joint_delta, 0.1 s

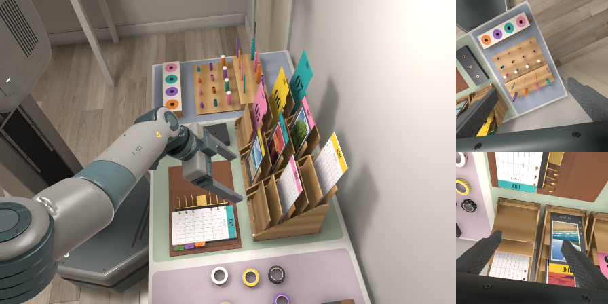R joints 94 34 -116 118 45 -59 85, 643 -108 169, 53 15 -84, -29 96 -1, 110. L joints 116 68 -95 111 -74 104 -136, 503 420 420, 0 0 -100, 0 100 0, 128. Torso joints 776. Camera 745 -536 909, -14 55 -82, 98 18 -5

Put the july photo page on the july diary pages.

R478491532556352434587500 L500500500499500501500500
